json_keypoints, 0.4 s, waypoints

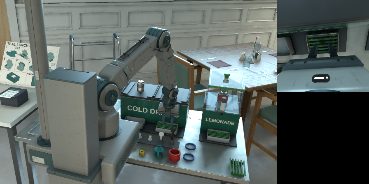R 587 -173 761, 19 3 -98, 5 -100 -2, 36. Base. Camera -857 -427 1620, 87 26 -42, 30 -95 3
{"arm": {"points": [564.5, -177.2, 878.3, 586.2, -145.7, 761.2, 588.7, -201.3, 759.9]}, "base": [0.0, 0.0, 0.000]}

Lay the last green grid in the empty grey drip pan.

{"arm": {"points": [538.9, -217.9, 898.3, 565.2, -190.2, 781.2, 559.1, -245.5, 780.0]}}
